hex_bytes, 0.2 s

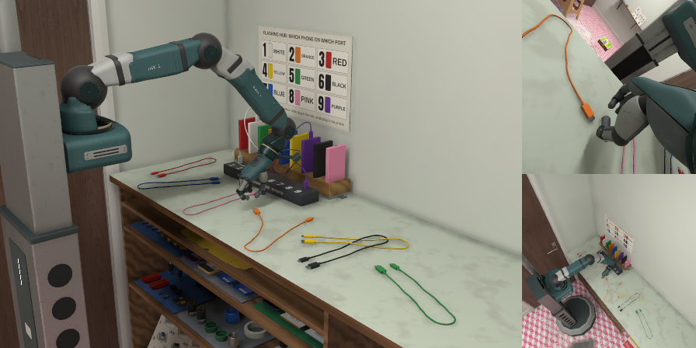R -37 696 1838, -9 99 6, -81 -3 -58, 10, tips 17 29 106, 18 65 108, 6 44 74. Base. Camera 732, 0 32 95, 100 1 0

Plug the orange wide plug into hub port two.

8C681E8AE7D1704737DB58007DB80080081B800800800800800800800
